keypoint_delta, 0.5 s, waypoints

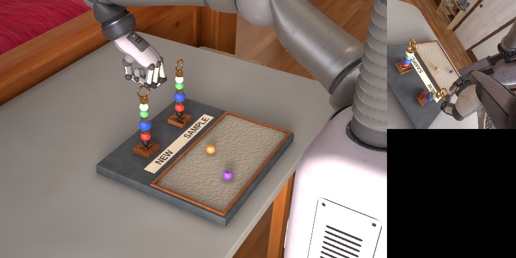R -94 535 925, -14 99 5, 92 15 -36, 4, tips 15 27 90, 15 51 91, 5 36 62, -8 34 56. Base. Camera 713, 0 57 82, 100 -1 0

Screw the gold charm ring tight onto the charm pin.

R497499520517500433508501494t500500501i500500501m500500499r500499499 B500500500
